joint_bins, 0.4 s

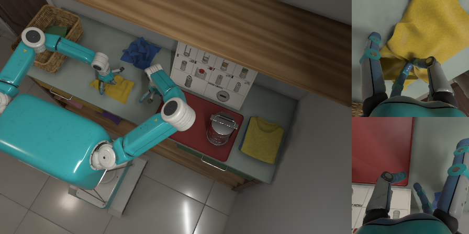R joints 122 67 -124 113 114 -60 3, 429 -274 134, 0 -1 -100, 65 76 0, 24, tips 0 -19 123, 96 0 108, 0 19 123, -96 0 108. L joints 97 27 -97 92 -83 68 -16, 431 34 24, -1 1 -100, -13 -99 -1, 0, tips 0 10 121, 77 0 121, 0 -3 122, -78 0 121. Torso joints 381. Base. Camera -44 -583 1330, 31 14 -94, 40 -92 0

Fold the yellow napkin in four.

128 128 128 128 128 128 128 48 128 128 128 128 128 128 128 128 128 128 128 128 135 132 131 131 135 132 127 0 128 128 128 128 128 128 128 128 128 129 128 128 128 128 128 128
